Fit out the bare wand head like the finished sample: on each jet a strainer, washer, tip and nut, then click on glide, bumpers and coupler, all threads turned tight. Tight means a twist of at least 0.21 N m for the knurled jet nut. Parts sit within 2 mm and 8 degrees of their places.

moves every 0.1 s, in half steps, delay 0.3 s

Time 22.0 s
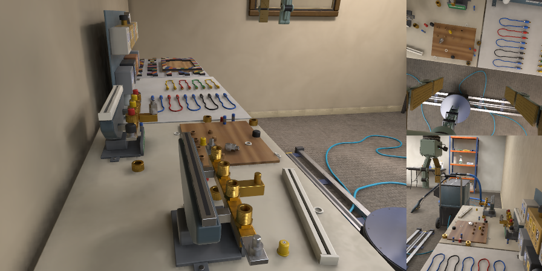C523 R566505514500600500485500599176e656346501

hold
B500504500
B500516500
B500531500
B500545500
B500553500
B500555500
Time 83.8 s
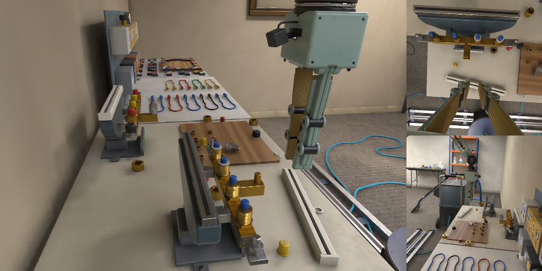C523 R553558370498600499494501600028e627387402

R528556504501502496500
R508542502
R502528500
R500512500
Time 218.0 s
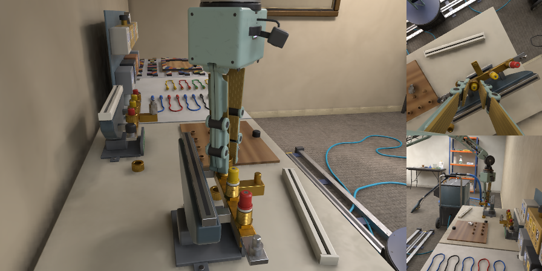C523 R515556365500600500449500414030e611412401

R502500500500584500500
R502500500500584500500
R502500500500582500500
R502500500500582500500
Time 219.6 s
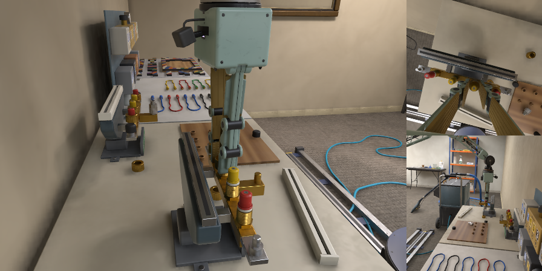C523 R515556365500600500480500598030e611412401

R502500498500582498500
R502500498500582498500
R502500500500584500500
R502500500500584500500
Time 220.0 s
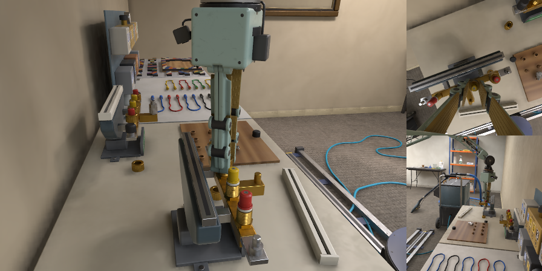C523 R515556365500600500540500592030e611412401

R502500498500582500500
R502500498500582500500
R502500498500584500500
R502500498500582500500
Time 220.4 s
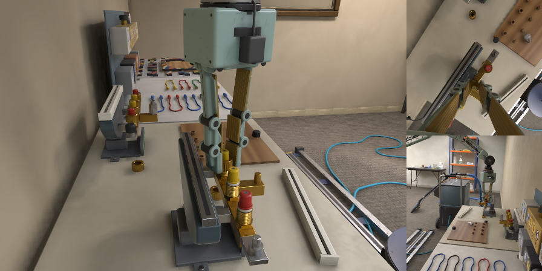C523 R515556365500600500585500552030e611412401

R502500498500576500500
R502500498500568500500
R500500498498558500500
R502500500498548500500
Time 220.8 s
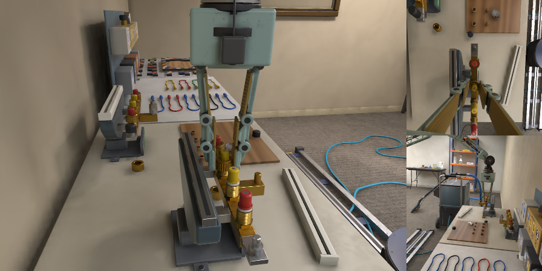C523 R515556365500600500600500495030e611412401

R502500500500540500500
R502500500500532498500
R502500498500520498500
hold
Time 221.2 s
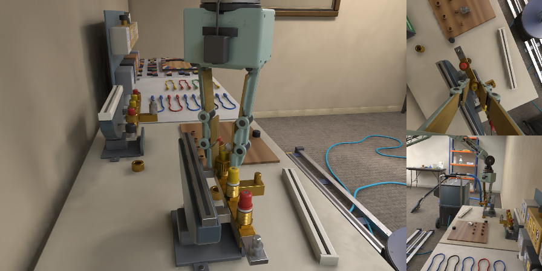C523 R515556365500600500589500455030e611412401

hold
R500500500500504500511
R500500500500502500500
hold
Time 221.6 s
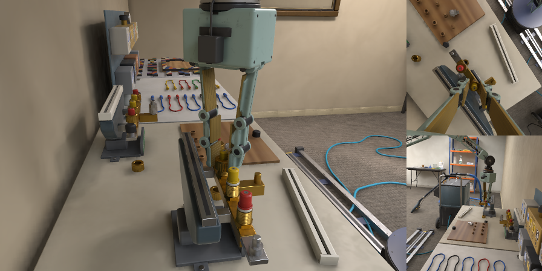C523 R515556365500600500582500443030e611413401

hold
hold
R500500500
R500492500
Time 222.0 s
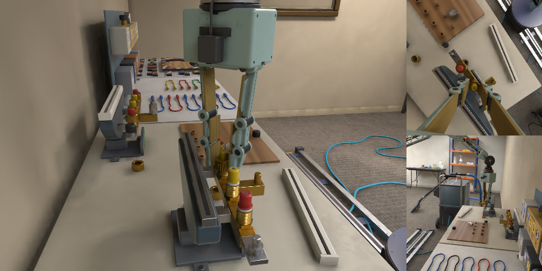C523 R515556365500600500582500443039e611413401

R500472502
R495446505502490498500
R486426515505468497500
R478426526509448496500
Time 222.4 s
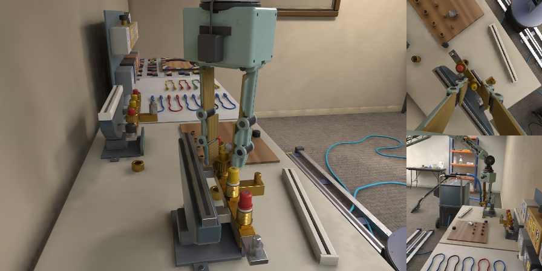C523 R515555365500600500582500442041e611412401

R468442542511438494500
R462466551513434495500
R458492558513434497500
R461504557514434501500
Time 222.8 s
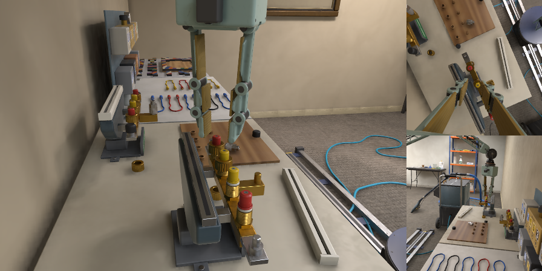C523 R512540369501600504594500465041e613409402

R463514555514436503500
R464520551516436503500
R464520551515434505500
R466520550513434507500
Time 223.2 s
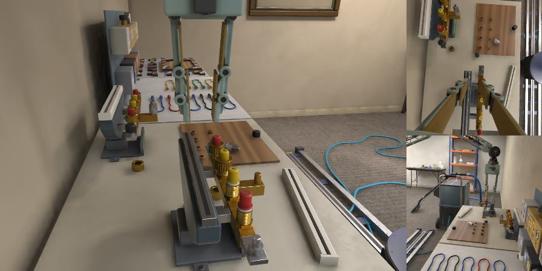C523 R504538380499599513599500512041e610412405

R466520552510434510500
R464522551510434510500
R466524552510434512500
R464524551510434512500
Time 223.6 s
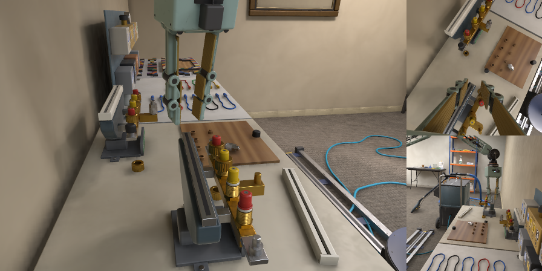C523 R497542391489598518583499556041e609412407

R462524553507434514500
R460532551503436513500
R461538547501442513500
R461538545501448513500
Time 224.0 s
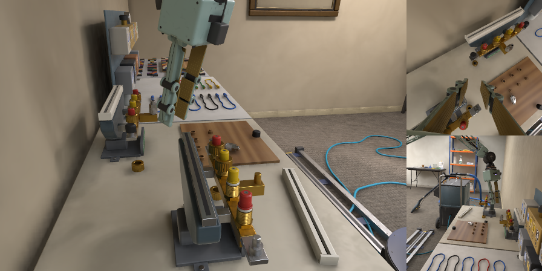C523 R489547401473595515548499588041e610407414

R456552540500458510500
R451574538498468508500
R448584530499480506500
R458580515
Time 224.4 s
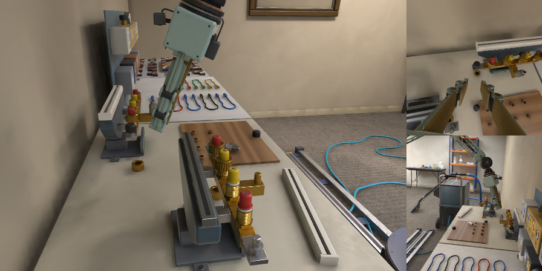C523 R481555411462593504510499600041e607407424

R472558504
R484540500
R490522500
R496512499
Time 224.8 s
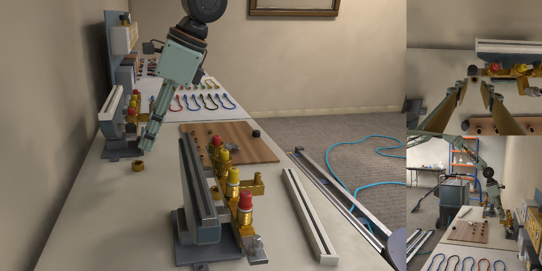C523 R472570416461592499497500600041e600421430

R498508500
hold
hold
hold
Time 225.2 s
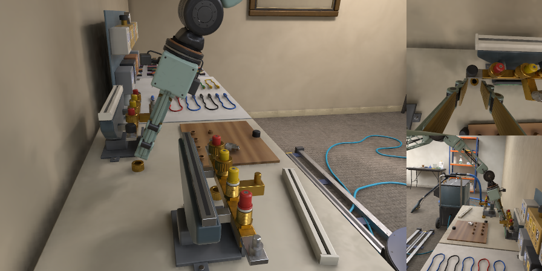C523 R470575416460592499498500600041e598426430

R498504500
R490516498
R484532499
R480542500
R482540500
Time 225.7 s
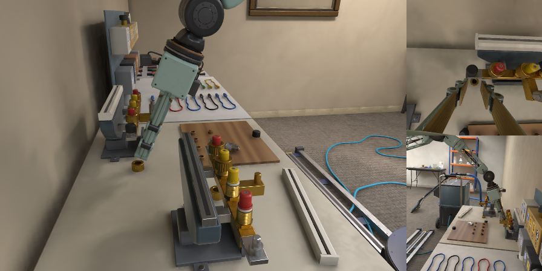C523 R470575416459591499498500600041e597427430

R486528499
R492516500
hold
hold
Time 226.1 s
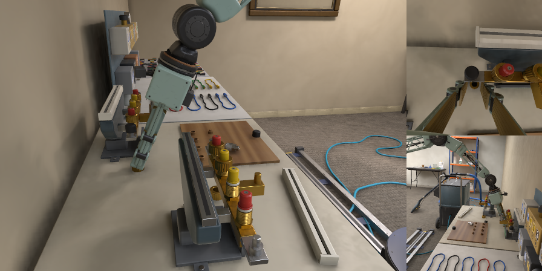C523 R466582415460592499498500600041e594436430

R500500500
hold
R500502500500500500481
hold
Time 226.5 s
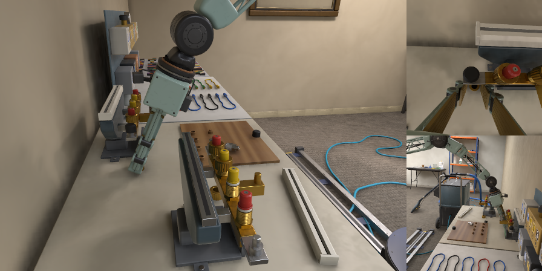C523 R465585416460591499498500600041e594438430

hold
hold
hold
hold
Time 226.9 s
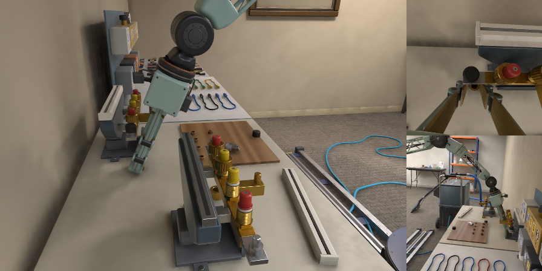C523 R465585416459591499498500600031e594438430

R502496500
R510478500
R521454498
R534428487
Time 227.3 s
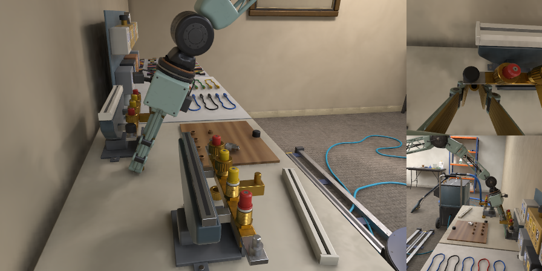C523 R465585416459591499498500600030e594438430

R542418475
R548414459
R550416448
R551420437501502496500
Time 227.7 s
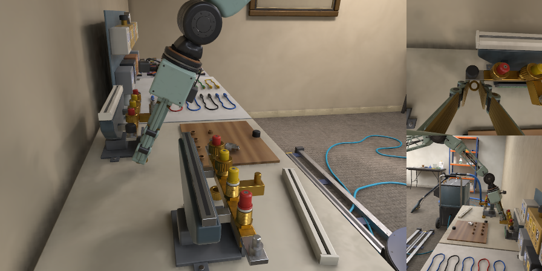C523 R469576415458591499498500600030e597428430

R550424429501502496500
R551426427
R549428425501502496500
R551426425
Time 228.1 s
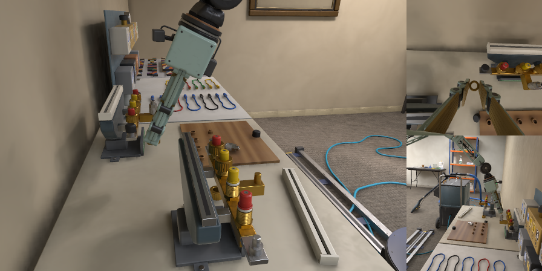C523 R479559404458591499498500600030e606410424

R549426425
R551428425
R551428425499502496500
R551430425
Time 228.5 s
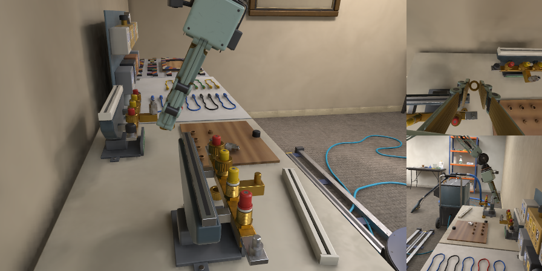C523 R490544389458591500499500600030e616396415

R552434421500502498500
R557452416500502498500
R560478413
R554526424
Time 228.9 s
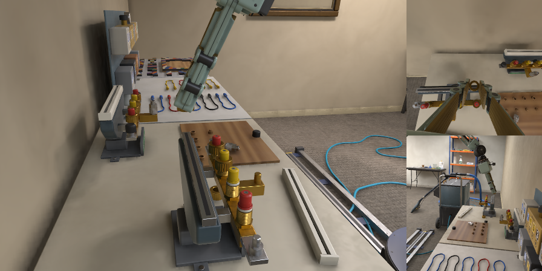C523 R500529374459591500500500600030e626385407

R546564439
R535586454498502500500
R528580467
R517556479
